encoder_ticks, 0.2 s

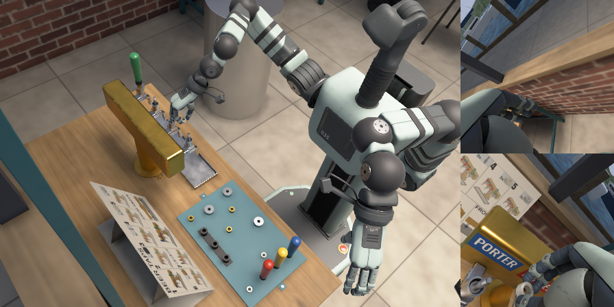R joints 158 62 42 119 73 2 -27, 463 -346 315, 0 0 -100, 97 -24 0, 11, tips 12 26 105, 20 50 106, 5 49 105, -8 35 50. L joints 166 4 16 71 73 -48 -13, 498 301 542, 1 0 -100, -66 -75 -1, 81, tips 13 10 103, 18 -89 104, 3 -89 105, -11 -90 102. Torso joints 691. Base. Camera 862 337 1237, -39 -43 -81, -80 60 7
3845,2754,2529,3406,2878,2066,1741,11,12,26,105,20,50,106,5,49,105,-8,35,50,3934,2095,2232,2859,2875,1505,1905,81,13,10,103,18,-89,104,3,-89,105,-11,-90,102,691,0,0,2048

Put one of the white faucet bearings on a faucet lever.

3870,2792,2488,3332,2909,2090,1695,0,13,32,103,19,46,105,5,47,104,-8,35,50,3934,2095,2232,2859,2875,1505,1905,81,13,10,103,18,-89,104,3,-89,105,-11,-90,102,691,0,0,2048
